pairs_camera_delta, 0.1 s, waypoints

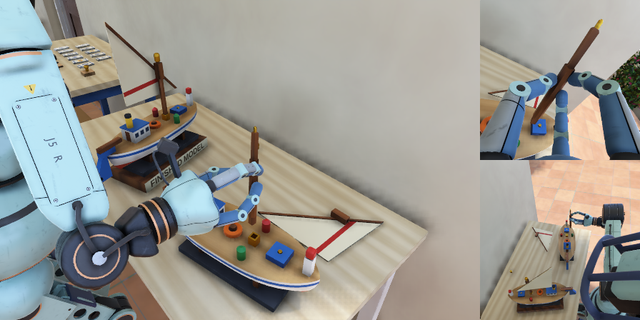R 15 27 535, 77 -33 55, 64 42 -65, 18, tips 0 -13 149, 15 12 147, -15 12 147. Base. Camera 614, -1 -82 -57

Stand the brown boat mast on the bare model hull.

position x=+8 y=+18 z=+39 rotation rx=+1.6 ry=-9.7 rz=-8.1 grip=-14 thumb thumb_x=+0 thumb_y=+22 thumb_z=-12 index index_x=-4 index_y=-14 index_z=-5 middle middle_x=+4 middle_y=-13 middle_z=-4 | base forward=+0 left=+0 turn_left=+0.0
